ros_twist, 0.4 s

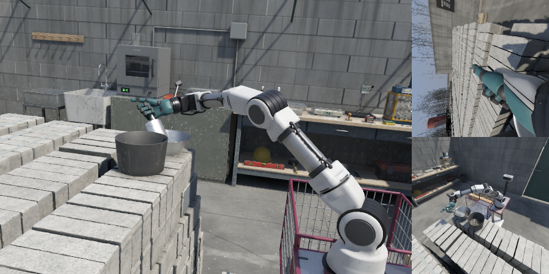R 54 -868 1265, 89 -40 23, -20 -78 -60, 0, tips 70 93 80, 22 41 62, 6 39 53, -12 41 47. Camera 1179 -399 1481, -95 -17 -26, -20 98 7

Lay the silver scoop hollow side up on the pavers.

twist: {linear: {x: 0.041, y: 0.064, z: 0.091}, angular: {x: -0.26, y: 0.17, z: -0.01}}
gripper: {position: 0.000}
thumb: {thumb_x: 0.000, thumb_y: 0.000, thumb_z: 0.000}
index: {index_x: 0.000, index_y: 0.000, index_z: 0.000}
middle: {middle_x: 0.000, middle_y: 0.000, middle_z: 0.000}
ring: {ring_x: 0.000, ring_y: 0.000, ring_z: 0.000}
